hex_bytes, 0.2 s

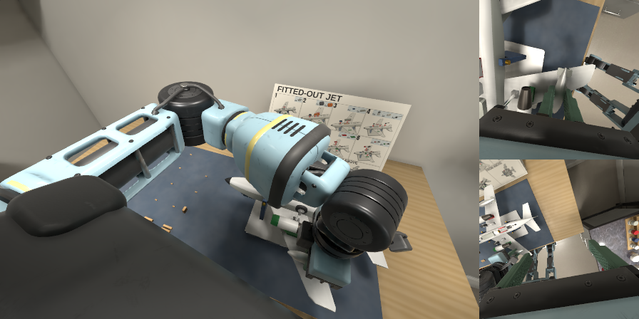R 422 137 58, 0 100 0, 88 0 -48, 110. L 141 400 106, -1 100 0, -36 0 -93, 18. Base. Head 29 46. Camera 549, 0 72 69, 100 0 0

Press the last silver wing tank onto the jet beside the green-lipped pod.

800800800800800800000801801809800800800FFC800800800800800
